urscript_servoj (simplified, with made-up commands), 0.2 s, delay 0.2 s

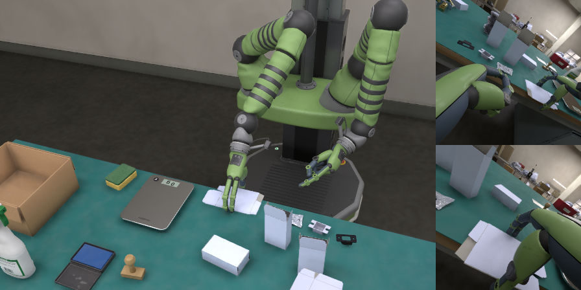R joints -63 71 -63 107 138 19 -98, 703 -40 0, 21 1 -98, 98 1 21, 100, tips 15 -12 145, 23 102 144, 6 103 143. L joints -12 35 -28 142 -40 -61 74, 543 132 39, 28 -84 -46, -93 -35 7, 0, tips 35 -91 108, 30 -119 143, 5 -30 68. Torso joints 325. Camera 1689 379 1040, -72 -34 -61, -39 92 -6
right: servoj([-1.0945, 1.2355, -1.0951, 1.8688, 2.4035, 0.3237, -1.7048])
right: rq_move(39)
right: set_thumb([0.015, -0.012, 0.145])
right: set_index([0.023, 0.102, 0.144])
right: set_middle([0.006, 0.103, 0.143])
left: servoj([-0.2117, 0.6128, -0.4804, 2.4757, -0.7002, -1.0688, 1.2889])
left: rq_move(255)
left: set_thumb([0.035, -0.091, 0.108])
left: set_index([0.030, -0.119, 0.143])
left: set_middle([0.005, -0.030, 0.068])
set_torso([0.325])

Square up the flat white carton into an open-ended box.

right: servoj([-0.7062, 0.9052, -0.5439, 1.7372, 2.0410, -0.1259, -1.7542])
right: rq_move(83)
right: set_thumb([0.015, -0.007, 0.145])
right: set_index([0.023, 0.093, 0.144])
right: set_middle([0.006, 0.096, 0.144])
left: servoj([-0.2123, 0.6119, -0.4802, 2.4750, -0.7003, -1.0665, 1.2902])
